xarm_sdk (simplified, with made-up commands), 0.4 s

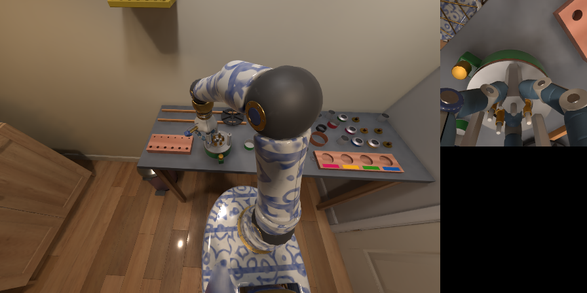R 425 184 129, 0 0 -100, 97 23 0, 13, tips 0 -15 145, 13 6 146, -12 7 146. Base. Camera 11 147 671, 56 -3 -83, -5 -100 0
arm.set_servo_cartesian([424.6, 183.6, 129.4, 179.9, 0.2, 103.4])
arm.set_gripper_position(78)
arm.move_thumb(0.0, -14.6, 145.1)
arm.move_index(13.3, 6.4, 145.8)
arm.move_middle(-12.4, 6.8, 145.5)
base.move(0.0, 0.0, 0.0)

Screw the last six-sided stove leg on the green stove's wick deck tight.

arm.set_servo_cartesian([425.4, 183.9, 130.1, 179.7, -0.5, 51.3])
arm.set_gripper_position(0)
arm.move_thumb(0.0, 0.9, 136.8)
arm.move_index(-10.6, -4.6, 129.8)
arm.move_middle(9.6, -5.1, 130.5)
base.move(0.0, 0.1, 0.0)
